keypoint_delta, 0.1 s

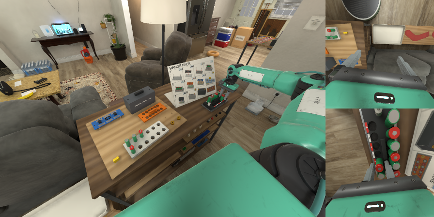R 454 531 660, 0 100 0, -59 -1 81, 30. L -472 232 68, 0 100 0, -89 0 -46, 110. Base. Head -28 45. Camera 598, 0 71 71, 100 0 0

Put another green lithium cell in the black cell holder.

R500496499503501496498501505 L500500500500500500500500500 B500500500 E501500
